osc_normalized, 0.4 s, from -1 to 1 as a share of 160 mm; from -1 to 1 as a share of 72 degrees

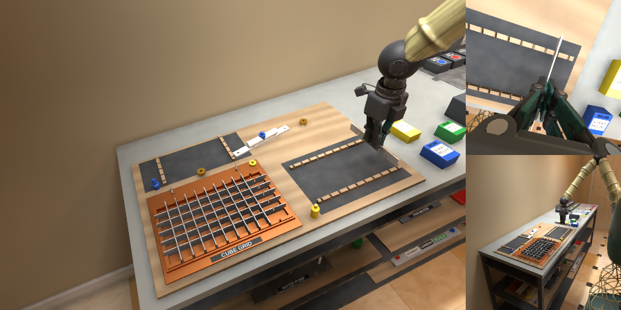R 530 -455 957, 0 -1 -100, -38 -93 1, 1. Base. Camera 340 216 1490, 57 -47 -68, -69 -71 -9

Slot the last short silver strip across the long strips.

[0.231, 0.551, 0.022, 0.002, 0.001, 0.000, 1.00, 0.000, 0.000, 0.000]
